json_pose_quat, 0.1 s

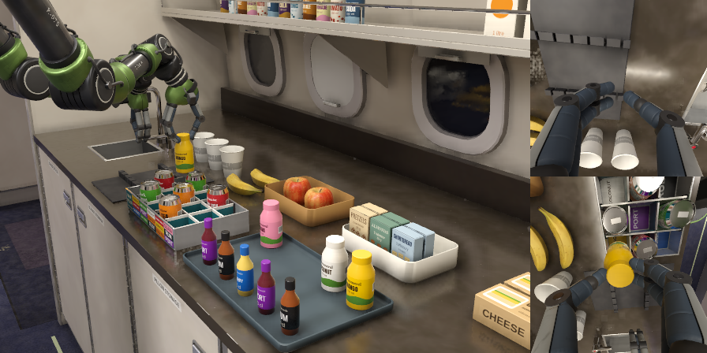R 624 107 183, -2 0 -100, -99 16 2, 27, tips 0 -22 144, 12 22 146, -12 22 146. L 637 374 127, 0 0 -100, 16 99 0, 12, tips 0 15 145, 12 -14 147, -12 -14 146. Base. Camera -192 -1174 579, 62 72 -32, 76 -65 -1
{"right": {"position": [0.624, 0.107, 0.183], "rotation": [0.007, 0.649, -0.761, -0.008], "gripper": 0.027, "thumb": [0.000, -0.022, 0.144], "index": [0.012, 0.022, 0.146], "middle": [-0.012, 0.022, 0.146]}, "left": {"position": [0.637, 0.374, 0.127], "rotation": [0.001, -0.081, -0.997, 0.000], "gripper": 0.012, "thumb": [0.000, 0.015, 0.145], "index": [0.012, -0.014, 0.147], "middle": [-0.012, -0.014, 0.146]}, "base": [0.000, 0.000, 0.000]}

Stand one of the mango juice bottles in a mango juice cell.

{"right": {"position": [0.624, 0.107, 0.134], "rotation": [0.006, 0.649, -0.761, -0.008], "gripper": 0.012, "thumb": [0.000, -0.007, 0.139], "index": [0.012, 0.008, 0.142], "middle": [-0.012, 0.010, 0.142]}, "left": {"rotation": [0.001, -0.081, -0.997, -0.001], "index": [0.012, -0.014, 0.146]}}
